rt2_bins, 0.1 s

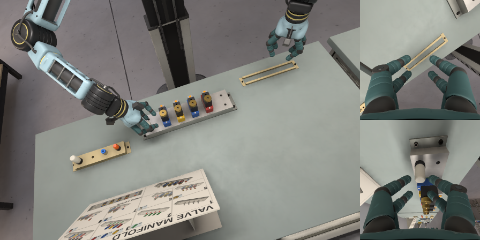R 466 -206 98, 4 42 -90, -100 8 0, 33, tips 19 -25 131, 19 24 131, -19 24 131, -19 -24 131. L 414 299 173, 1 0 -100, -67 -74 -1, 35, tips 18 26 131, 19 -26 131, -19 -26 131, -19 26 131. Base. Camera 834 -110 763, -45 1 -89, 29 95 -14

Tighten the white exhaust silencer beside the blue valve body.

0 126 128 128 129 128 170 180 128 128 128 128 128 128 128 128 128 128 128 128 128 128 128 128 128 128 174 128 128 128 128 128 128 128 128 128 128 128 128 128 128 128
